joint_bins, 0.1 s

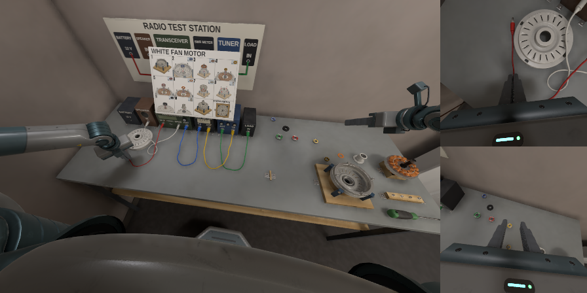R joints 110 79 -119 113 -112 42 34, 645 -470 229, 65 12 -75, 18 -98 0, 37. L joints 87 81 -121 118 -127 62 97, 448 543 18, 19 21 -96, 73 -69 -1, 3. Torso joints 747. Base. Camera 127 11 662, 58 9 -81, 15 -99 0

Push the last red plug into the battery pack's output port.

128 128 128 128 128 128 128 74 126 132 128 135 122 128 128 9 128 128 128 128
